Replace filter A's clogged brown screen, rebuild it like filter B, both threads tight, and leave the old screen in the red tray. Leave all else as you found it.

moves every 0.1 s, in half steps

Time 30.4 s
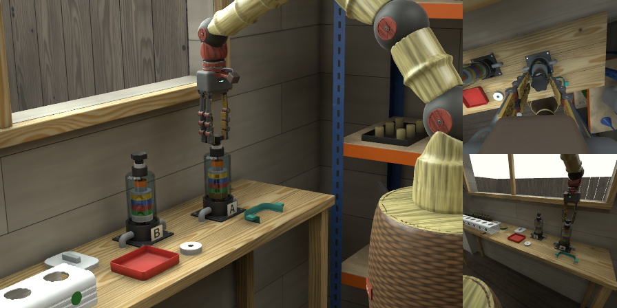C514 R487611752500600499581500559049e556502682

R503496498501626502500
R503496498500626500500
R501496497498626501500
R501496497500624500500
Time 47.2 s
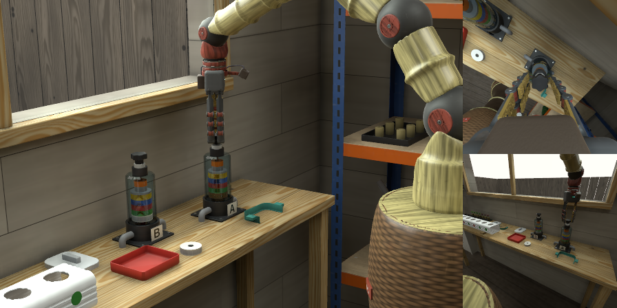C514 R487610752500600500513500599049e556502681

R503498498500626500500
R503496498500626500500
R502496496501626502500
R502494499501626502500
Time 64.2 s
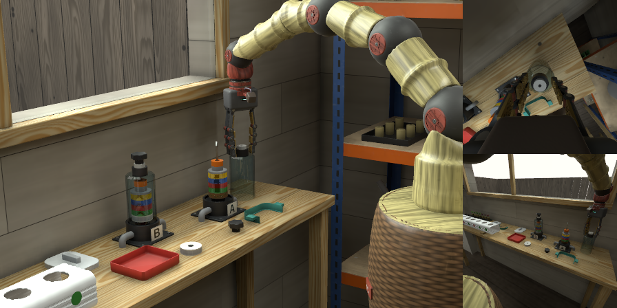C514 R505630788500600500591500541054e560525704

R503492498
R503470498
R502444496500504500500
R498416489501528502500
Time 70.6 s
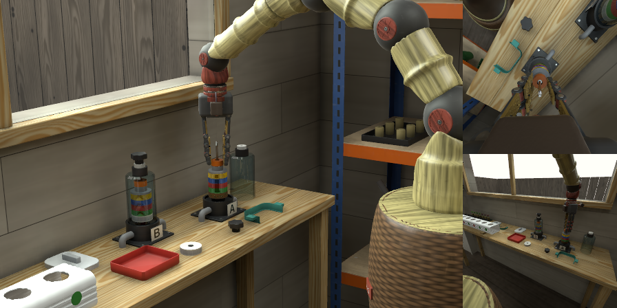C514 R487627752500600500402500482032e553509684

R502496499500400500500
R502496499500446500500
hold
hold
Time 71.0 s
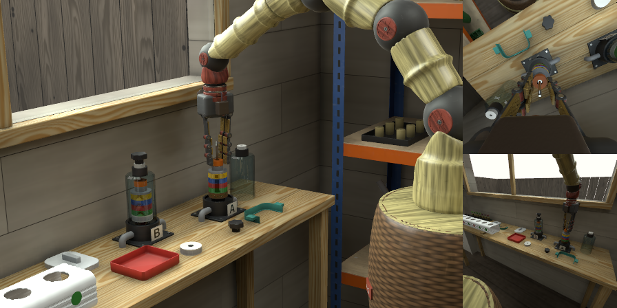C514 R487627752500600500414500449032e553509685

hold
R501496497501500502510
hold
hold
hold
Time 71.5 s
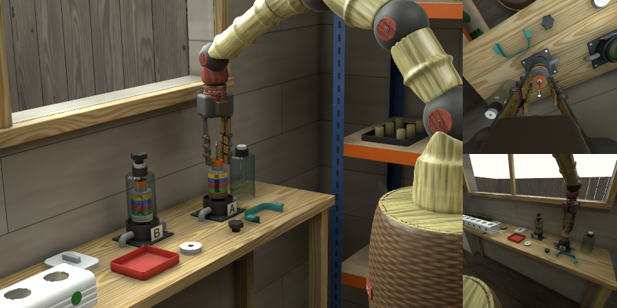C514 R487627752500600500414500449041e553509684

R503496498
hold
R503496498500528500500
R503496498500574500500
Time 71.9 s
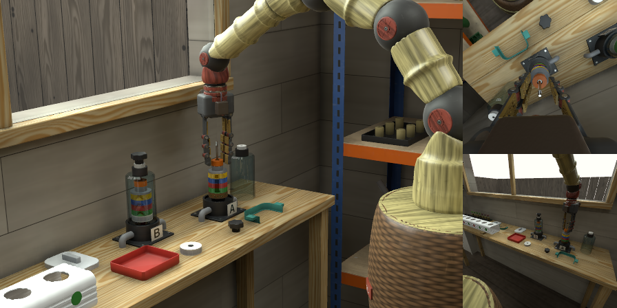C514 R487627752500600500408500460042e553509684

R502496496500612500500
R502496496500626500500
R502496496500628500500
R503496498500626500500
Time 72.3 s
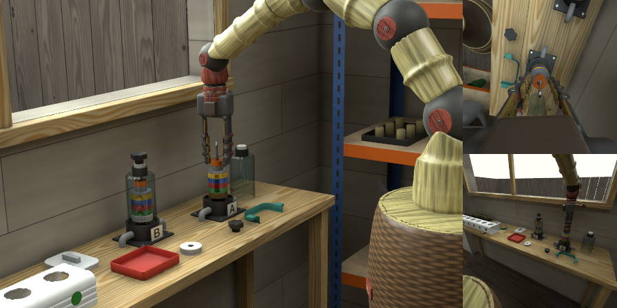C514 R487627752500600500410500544042e553509684

R502496499501626502500
R502496499501628502500
R503496498499628503500
R503496498498628501500
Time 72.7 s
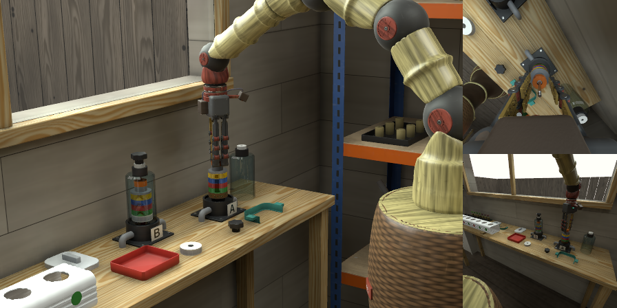C514 R487627752500600500477500597042e553509684

R503496498498628501500
R501496497500628500500
R501496497500626500500
R502496496500626500500
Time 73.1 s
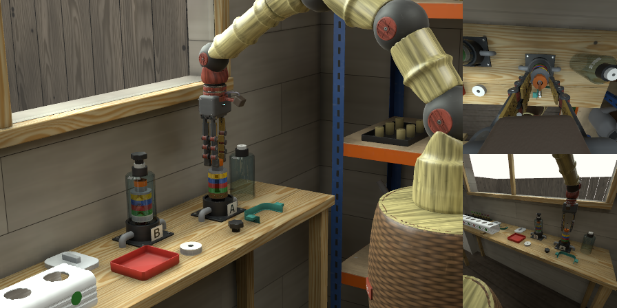C514 R487627752500600500561500580042e553509684

R503496498501628502500
R503496498501628502500
R503496498499628503500
R502496499498626501500
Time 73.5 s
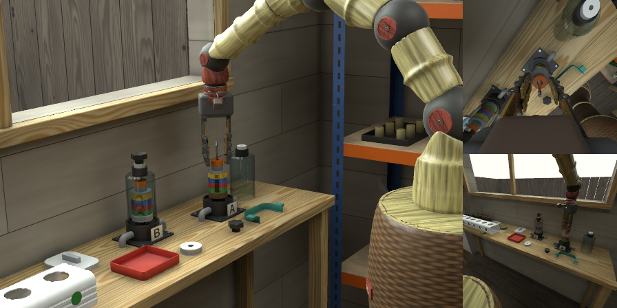C514 R487627752500600500600500503042e553509684

R502496499498628501500
R501496497500628500500
R502496496500628500500
R502494496501626502500
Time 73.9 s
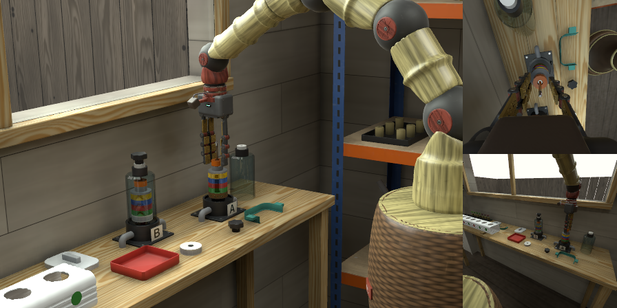C514 R487627752500600500566499424042e553509684

R503496498501626502500
R503496498501628502500
R502498499498628501500
R501496497498628501500
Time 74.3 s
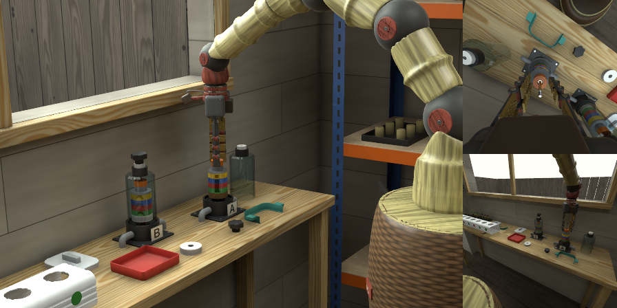C514 R487627752500600500483500401042e553509684

R501496497500600500500
R502494496500554500500
hold
R503496498
